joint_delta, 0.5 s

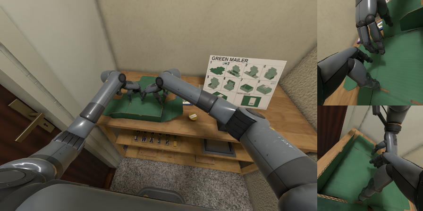R joints 62 17 -59 69 76 -56 -25, 609 123 75, 0 1 -100, 19 98 1, 96, tips 17 -13 122, 29 106 123, 6 107 124, -18 107 121. L joints 28 31 -13 84 56 -70 -35, 651 237 52, 6 0 -100, -65 76 -4, 43, tips 17 -5 125, 27 -86 128, 6 -44 74, -13 -40 65. Torso joints 685. Base. Head 8 50. Camera 126 11 615, 64 9 -77, 14 -99 0

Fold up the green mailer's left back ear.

R470445484399498553428500t500501500i500500500m500500500r500500500 L512497507458495547475503t500500495i500495497m500500502r500500501 B500500500 E501500
